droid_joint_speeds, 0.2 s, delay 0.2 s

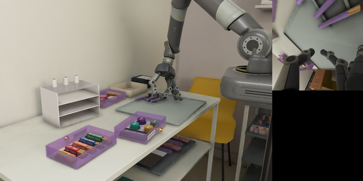R joints 13 45 -29 109 36 69 42, 505 -180 80, 10 45 -89, -74 -57 -36, 18, tips 0 -22 176, 30 125 157, 0 19 178, -30 122 159. Torso joints 776. Base. Camera 91 1086 460, 38 -88 -26, -92 -40 1

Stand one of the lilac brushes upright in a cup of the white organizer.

[0.11, 0.32, -0.23, -0.42, -0.05, 0.54, 1.02, 0.88, 0.000, 0.000, 0.000, 0.000, 0.000, 0.000, 0.000, 0.000, 0.000, 0.000, 0.000, 0.000, 0.001, 0.000, 0.000, 0.00]
